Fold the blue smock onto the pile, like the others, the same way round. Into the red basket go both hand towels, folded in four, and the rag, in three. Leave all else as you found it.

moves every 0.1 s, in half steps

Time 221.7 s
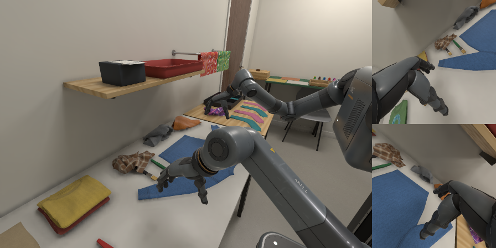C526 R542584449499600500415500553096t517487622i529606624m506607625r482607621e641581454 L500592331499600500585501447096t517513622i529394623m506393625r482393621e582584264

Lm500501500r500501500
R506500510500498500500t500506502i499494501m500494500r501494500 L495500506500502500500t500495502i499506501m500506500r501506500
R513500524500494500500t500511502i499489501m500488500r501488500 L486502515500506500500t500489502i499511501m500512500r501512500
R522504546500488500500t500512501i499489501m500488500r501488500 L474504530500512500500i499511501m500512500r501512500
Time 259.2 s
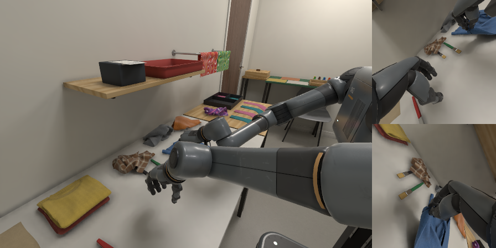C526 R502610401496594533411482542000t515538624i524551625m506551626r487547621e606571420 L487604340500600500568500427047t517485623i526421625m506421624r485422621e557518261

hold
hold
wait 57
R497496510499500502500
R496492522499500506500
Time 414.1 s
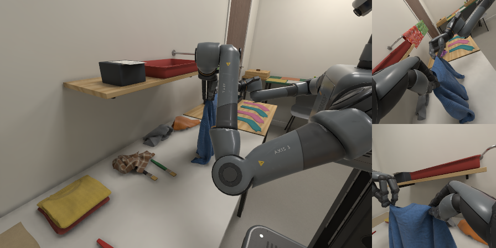C526 R542556454433550445426454549000t516538623i524551625m506549625r487547621e680552479 L527552417506598517485518403000t512453621i523457622m506444629r487453621e530574326

R501466498525518499500 L496512500505490494500
R500464496528516498500 L495514502508490493500
R499464493529512494500 L496514503508488493500
R497464492529510492500 L496514503506488492500
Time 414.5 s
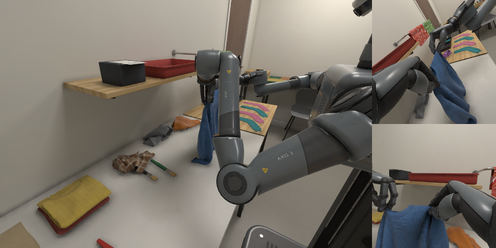C526 R541549454430562465429446546000t516538623i524551625m506549625r487547621e679544481 L526554417510597523495523403000t512453621i523457622m506444629r487453621e533578323

R495466491529506492500 L496514503506488492500
R494466490529504490500 L496514504508490493500
R495464488528502489500 L497514505505490494500
R493462488528500489500 L497514505505488494500
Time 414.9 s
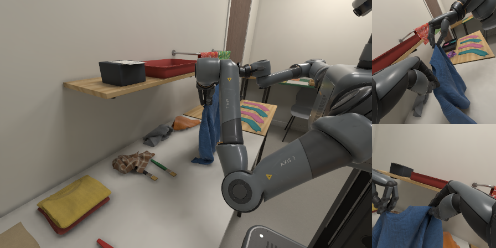C526 R540542452434573481426443536000t516539623i524551625m506549625r487547621e676528483 L526557418513595528504528404000t512453621i523457622m506444629r487453621e537582321

R491460487527496486500 L498514508508488493500
R489460486526492484500 L498516508508490493500
R486458482522488482500 L498516508506490492500
R485460481515484483500 L497514510506490492500
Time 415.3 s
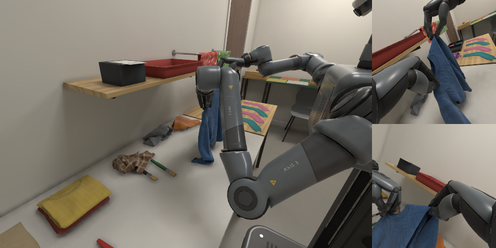C526 R538534449444582490418447521000t516539623i524551625m506549625r487547621e669520484 L525561420516593534513532406000t512453621i523457622m506444629r487453621e540586320

R487466485509484487500 L499510511505490494500
R491474487507486490500 L501510507504494497500
hold
L500502500500498500500
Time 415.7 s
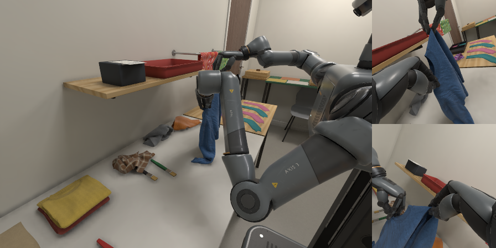C526 R537530447450586489413451512000t516539623i524551625m506549625r487547621e664518485 L525562422517591537517534408000t513453621i523457622m506444629r487453621e543588320

hold
L500500500500500500500
hold
hold
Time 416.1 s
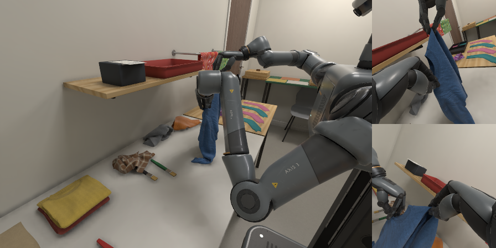C526 R537530447450586489413451512000t516539623i524551625m506549625r487547621e664518485 L525562422517591537518534408000t513453621i523457622m506444629r487453621e543588320

Lt510469481i499515491m500521488r500499500
Lt507484491i500503498m500510492r499491501
Lt503511502i502480504m500488499r498475502
Lt501529503i503468503m500480497r498475500
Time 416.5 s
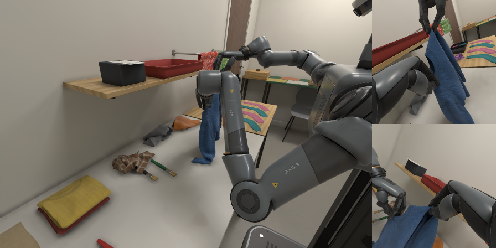C526 R537530447450586489414451512000t516539623i524551625m506549625r487547621e664518485 L525562422517591537518534408000t513455620i524451623m506438627r486437623e543588320

Lt501535503m500482497
Lt503526502i502479500m500486497r499491498
Lt503511500m500494498r499494499
Lt502502500m500498500
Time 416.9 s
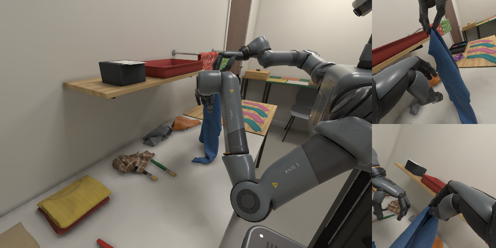C526 R537530447450586489414451512000t516539623i524551625m506549625r487547621e664518485 L525562422517591537518534408047t516485623i526422625m506421624r485423621e543588320

hold
hold
hold
L501498498
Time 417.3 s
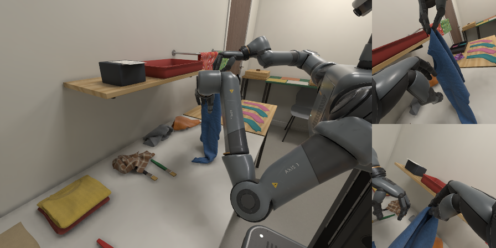C526 R537530447450586489414451512000t516539623i524551625m506549625r487547621e664518485 L525562422517591537518534408047t517485623i526422625m506421625r485422621e543588320

L499498497
L499498497
hold
hold
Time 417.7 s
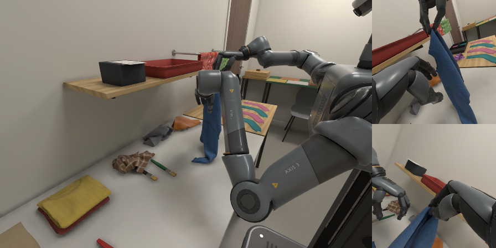C526 R537530447450586489414451512000t516539623i524551625m506549625r487547621e664518485 L525562422517591537518534408047t517485623i526422625m506421625r485422621e543588320

L500498500
hold
hold
hold
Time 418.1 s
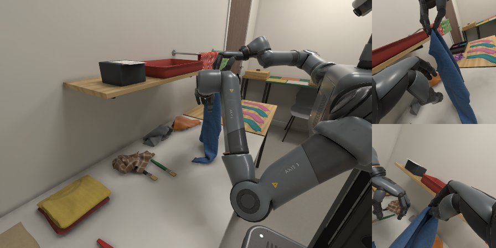C526 R537530447450586489414451512000t516539623i524551625m506549625r487547621e664518485 L525562422517591537518534408047t517485623i526422625m506421625r485422621e543588320

hold
L501500498
L499500497500496496500
L496500494500490491500
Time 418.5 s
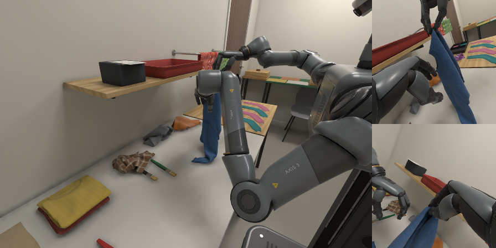C526 R537530447450586489414451512000t516539623i524551625m506549625r487547621e664518485 L525562421518591537520534408047t517485623i526422625m506421625r485422621e543588320

L495500493501482485500
L494502490503478481500
L494502490503476481500e521518502
Re501494498 L495502488501476480500
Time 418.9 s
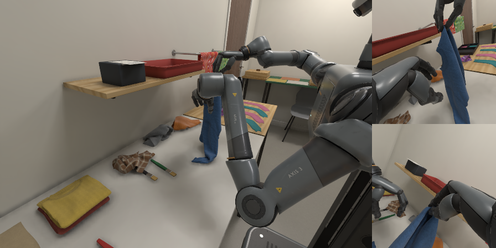C526 R537530447450586489413451512000t516539623i524551625m506549625r487547621e664518485 L524562419523588542539531413047t517485623i526422625m506421625r485422621e546591319

L495502488501476480500
L495502488501476480500
L495504488501476480500
L493504488501476480500
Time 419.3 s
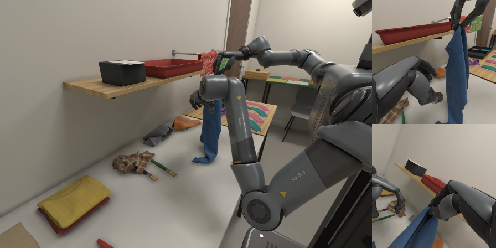C526 R537530447450586489414451512000t516539623i524551625m506549625r487547621e664517485 L522562417528583547558524423047t517485623i526422625m506421625r485422621e550594319

L494504486501476480500
L495504487503476481500
L495504487503476481500
L494506486501476480500
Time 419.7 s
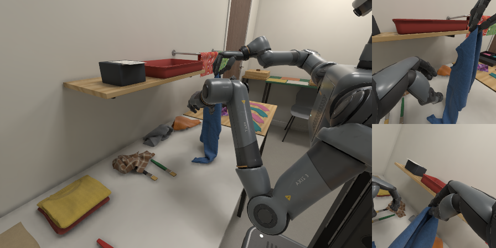C526 R537530447450586489414451512000t516539623i524551625m506549625r487547621e664517485 L521563414531578554574516435047t517485623i526422625m506421625r485422621e555596318

L494506486501476480500
L494506486501476480500
L495506484501476480500
L495508484503478481500
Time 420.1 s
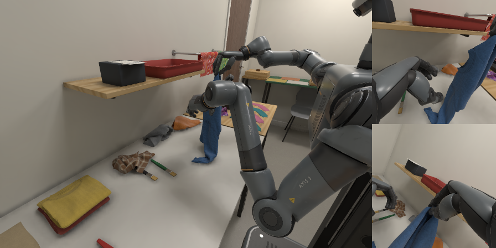C526 R537530447450586489414451512000t516539623i524551625m506549625r487547621e664517485 L520564411532573561586504450047t517485623i526422625m506421625r485422621e559598318

L495512484511482483500
L495518482519484485500
R501498498 L497530483524486487500
L496540480525488490500
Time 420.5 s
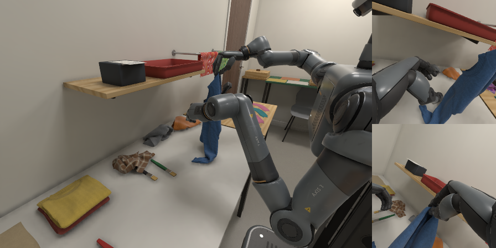C526 R537530447450586489413451512000t516539623i524551625m506549625r487547621e664517485 L519569408532559574592501460047t517485623i526422625m506421625r485422621e570603316

L497548479525490490500e584516461
L496552480525490490500e575508448
L496556480525490490500e565500441
L498554481522490491500e556494445
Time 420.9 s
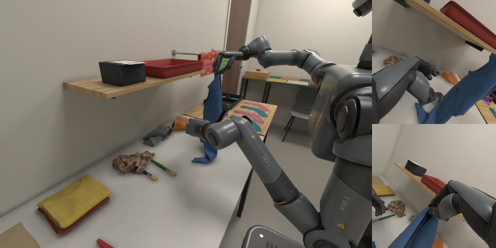C526 R537530446450586489413451512000t516539623i524551625m506549625r487547621e664517485 L518580404530542586594500467047t517485623i526422625m506421625r485422621e586605305

L501544485517492493500e547494463
L501532489513494495500e537496483
L500516496508496497500
hold
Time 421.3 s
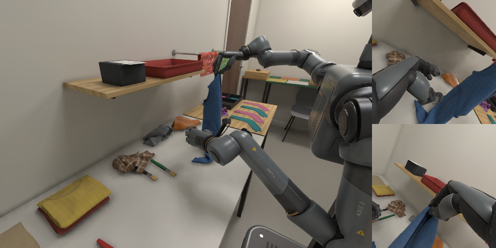C526 R537530447450586489414451512000t516539623i524551625m506549625r487547621e664517485 L518585403528534590596500471047t517485623i526422625m506421625r485422621e594604300

L500500500
hold
L498500499t500497500i500502500m500503500r500502500
R502498501500496500500 L493502505500506500500t501494500i500503500m500502500
R503498499500492500500 L483502512501514498500t500498500i500502500m500502500
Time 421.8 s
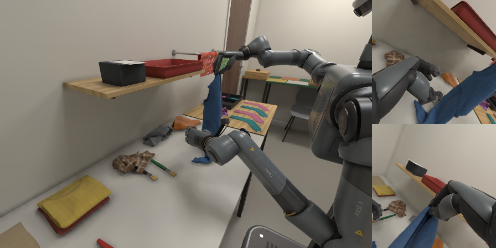C526 R537530447450586488413451510000t516539623i524551625m506549625r487547621e664517485 L517585403531534589595500468041t517482623i526424625m506423625r485423621e593604300

R503500499501488498500 L473504518504520497500t500494500i500503500m500502500
R501500498499482497500 L469504523504524497500t500501500i500501500m500501500
R503500499498482499500 L468504524504528497500
R504498500500482500500 L472502526504528497500i500499500
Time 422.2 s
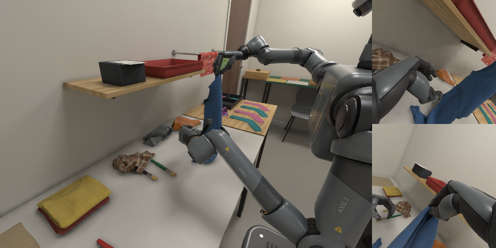C526 R538530446453586482412452500000t516539623i524550625m506549625r487547621e666515484 L511586408548531582587499450040t517481623i526425625m506425625r485424621e577602300

R505498498500482500500 L476500526505528498500
R505496498500482500500 L480502526505528498500
R504498500500482500500 L484502523504528497500
R503498499500482500500 L489502522504528497500
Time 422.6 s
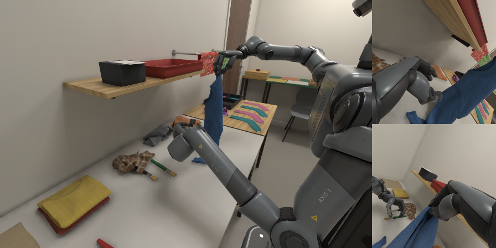C526 R538529446455586476413452488000t515539623i524550625m506549625r487547621e667514484 L508586413565527571574500433041t517482623i526424625m506425625r485424621e563599305

R504498497500482500500 L495500520504528497500
R505498498500482500500 L499500520504528497500
R505498498501482498500 L503500521502528496500
R504498497501482498500 L505500522501528498500
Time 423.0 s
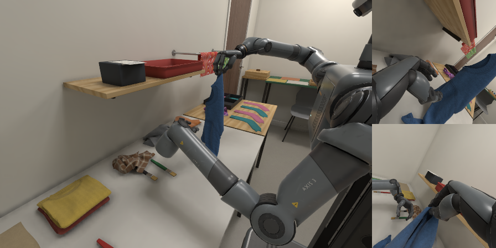C526 R540529445459586471416452476000t515539623i524550625m506549625r487547621e666514484 L508586417579524556558500419041t517482623i526424625m506425625r485424621e553595312

R504498497500482500500e489504504 L507500526501528498500
R503498499500482500500 L509500527502528496500
R504498500500482500500 L511500528502528496500
R505498498498482499500 L513500529501526498500
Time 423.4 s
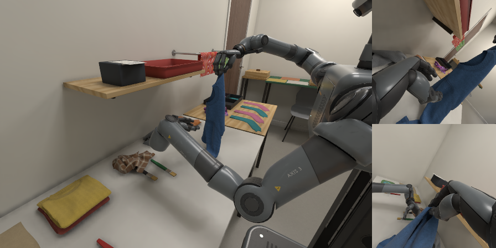C526 R540528444463586465420452466000t515539623i524550625m506549625r487547621e664516485 L510587422590522539540500408041t517482623i526424625m506425625r485424621e545590322

R504498497498484499500 L510500525501522498500
R502498496500488500500 L509500518501516498500
R501498498 L505500509500508500500
R501498498500498500500
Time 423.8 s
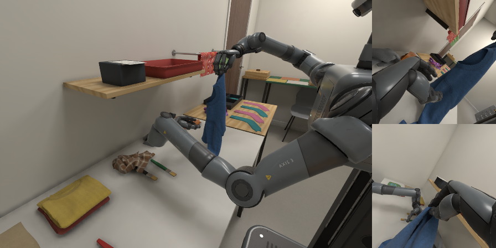C526 R541528444466586462422451460000t515539623i524550625m506549625r487547621e661518486 L512587426593521530530500405041t517482623i526424625m506425625r485424621e541586329

hold
hold
hold
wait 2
L502498505500504500500t500499500i500501500m500501500r500501500
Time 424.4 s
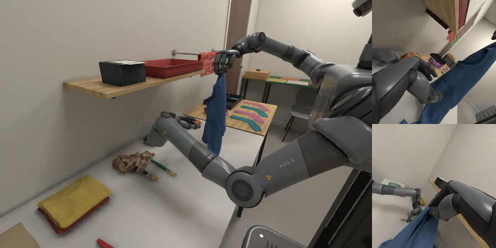C526 R541528444466586462422451460000t515539623i524550625m506549625r487547621e661518486 L512587425593521530530500405041t517482623i526424625m506425625r485424621e541586329

L505498512501506498500t500497500i500502500r500504500
L509500522501510498500t501488498i499507499m500504499
L513502529501514498500t500498500i500501500m500501500
L514500529501518498500t501490498i500506499m500504499
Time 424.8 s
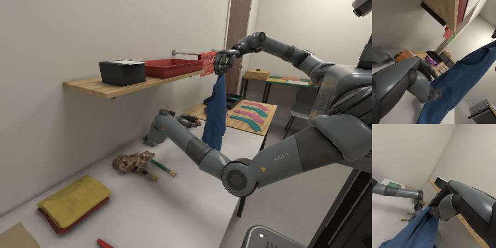C526 R541528444466586462422452460000t515539623i524550625m506549625r487547621e661518486 L514587430596519521522500402031t517476623i526428624m506427624r485427621e539583334

L514500529501518498500t499504501i500498500m500500501
L517498529501518498500
L518498527501516498500
L520500523501510498500
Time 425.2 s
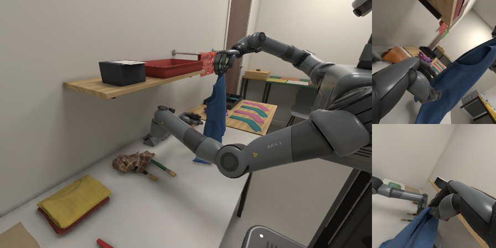C526 R541528444466586462422452460000t515539623i524550625m506549625r487547621e661518486 L518586436598517509509500400034t517478623i526427624m506427625r485427621e537577344

L522502518
L526500511t500501500
L530500503
L531502500
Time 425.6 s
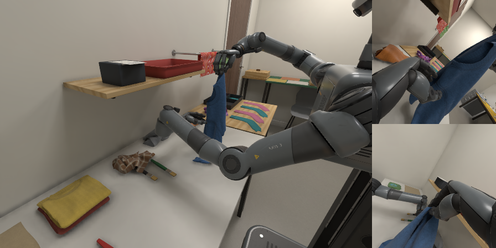C526 R541528444466586462422451460000t515539623i524550625m506549625r487547621e661518486 L524587438598517509509500400035t517479623i526427624m506427625r485427621e539579345

L531500500
L524500501
L516500499
L507500499
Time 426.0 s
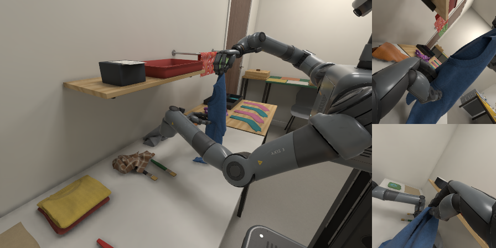C526 R541528444466586462422451460000t515539623i524550625m506549625r487547621e661518486 L528587438598517509509500400035t517479623i526427624m506427625r485427621e542583342

L503500499
hold
hold
hold
hold
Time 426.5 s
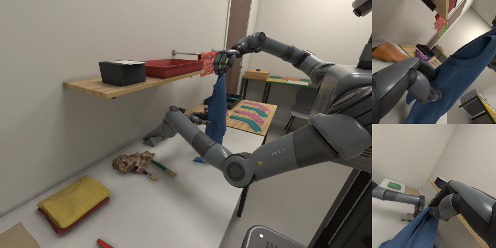C526 R541528444466586462422451460000t515539623i524550625m506549625r487547621e661518486 L528587438598517509509500400035t517479623i526427624m506427625r485427621e542584342

hold
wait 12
Lt500497500i500501500m500504499r500503500
Lt500495500i500503500m500506499r500505500
Lm500506500
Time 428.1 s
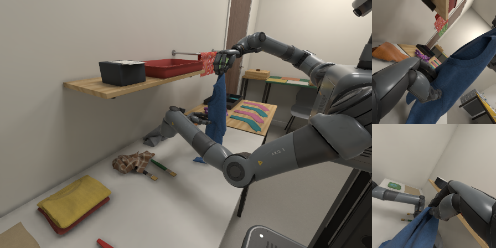C526 R541528444466586462422451460000t515539623i524550625m506549625r487547621e661518486 L528587438598517509509500400029t517476623i526429624m506432624r485431621e542584342

Lt500496500i500503500m500505500r500505500
Lt500496500i500503500m500505500r500505500
Lt500496500i500503501m500505500r500505500
Lt500496500i500503500m500505500r500505500
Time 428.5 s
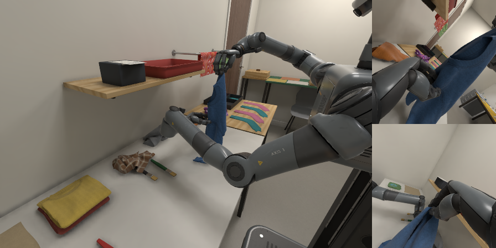C526 R541528444466586462422451460000t515539623i524550625m506549625r487547621e661518486 L528587438598517509509500400020t517471624i525432625m506438625r486437621e542584342

Lt500496500i500504500m500505500r500505500
Lt500496500i500505500m500505500r500505500
Lt500496500m500505500r500505500
Lt500496500i500505500m500505500r500505500
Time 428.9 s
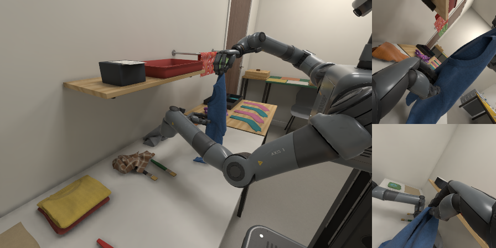C526 R541528444466586462422451460000t515539623i524550625m506549625r487547621e661518486 L528587438598517509509500400010t517467624i525437625m506444625r487443621e542584342

Lt500496500i500505500m500505500r500505500
Lt500496500i500505500m500505500r500505500
Lt500495500i500505500m500505500r500505500
Lt500495500i499505500m500506500r500505500
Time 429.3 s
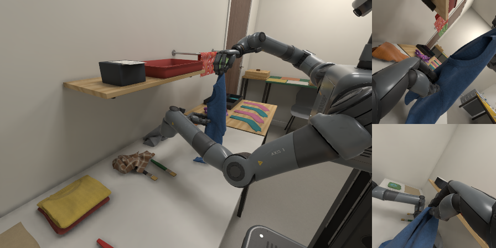C526 R541528444466586462422451460000t515539623i524550625m506549625r487547621e661518486 L528587438598517509509500400000t517463624i524443625m506449625r487449621e542584342

Lt500495500i499506500r500505500
Lt500494500i499506500m500504499
Lt500496499i499507499
Lt501488496i499506497m500505497
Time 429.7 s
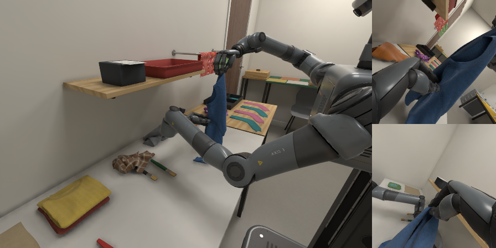C526 R541528444466586462422451460000t515539623i524550625m506549625r487547621e661518486 L528587438598517509509500400000t516463625i524448626m506450626r487453621e542584342

Lt503472488i499516493m500510494
Lt506458479i498523489m500514492
Lt507455475i498526487m500515491
hold
L503500499i498527486
